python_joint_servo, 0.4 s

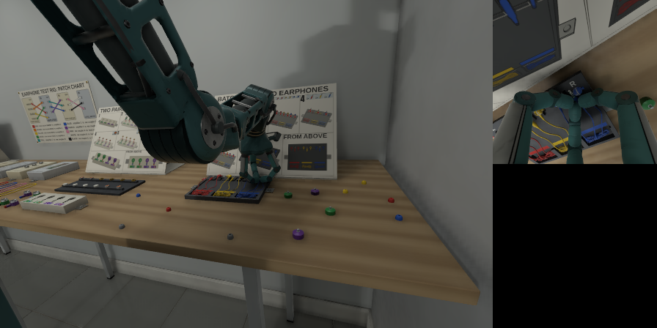R joints -52 23 78 23 -68 143, 351 410 8, 0 0 -100, -7 -100 0, 4, tips 0 -12 135, 13 7 135, -4 2 136. Torso joints 685. Base. Camera 195 -172 255, 20 93 -30, 97 -24 -10
arm.servo_j([-0.904, 0.409, 1.364, 0.406, -1.195, 2.504])
arm.gripper.move(0.004)
arm.move_thumb(0.000, -0.012, 0.135)
arm.move_index(0.013, 0.007, 0.135)
arm.move_middle(-0.004, 0.002, 0.136)
torso.move(0.685)
base.move(0.000, 0.000, 0.000)

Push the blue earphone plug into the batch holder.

arm.servo_j([-0.901, 0.290, 1.519, 0.466, -1.072, 2.417])
arm.gripper.move(0.000)
arm.move_thumb(0.000, -0.011, 0.135)
arm.move_index(0.010, 0.006, 0.134)
arm.move_middle(-0.001, 0.000, 0.134)
